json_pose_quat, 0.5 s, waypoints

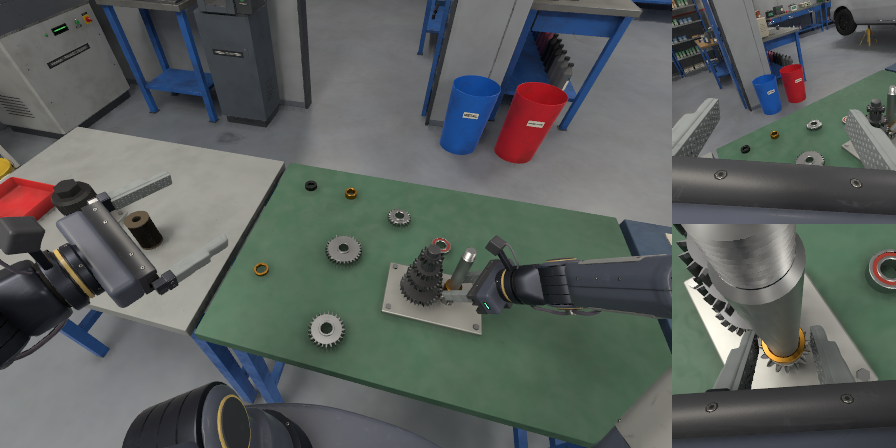R 472 -136 69, 28 58 -76, 90 -44 0, 45. L 278 278 393, 89 -45 -7, -45 -84 -30, 110. Base. Camera 47 20 700, 64 17 -75, 26 -97 0
{"right": {"position": [0.472, -0.136, 0.069], "rotation": [0.183, -0.796, -0.499, -0.290], "gripper": 0.045}, "left": {"position": [0.278, 0.278, 0.393], "rotation": [0.054, 0.678, -0.275, 0.679], "gripper": 0.110}, "base": [0.000, 0.000, 0.000]}

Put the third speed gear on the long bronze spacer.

{"right": {"position": [0.507, -0.196, 0.115]}, "left": {"position": [0.277, 0.278, 0.393], "rotation": [0.054, 0.678, -0.275, 0.680]}}
